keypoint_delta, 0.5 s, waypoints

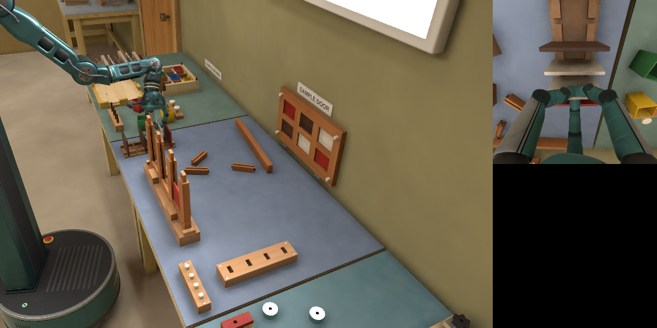R -337 840 1471, 6 100 4, 6 -4 100, 1, tips 0 -6 151, 6 3 150, -12 7 152. Base. Camera 939, 2 57 82, 100 -4 0

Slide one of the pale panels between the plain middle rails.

R502489495500501473502498530t500522485i471484475m534481472 B500500500
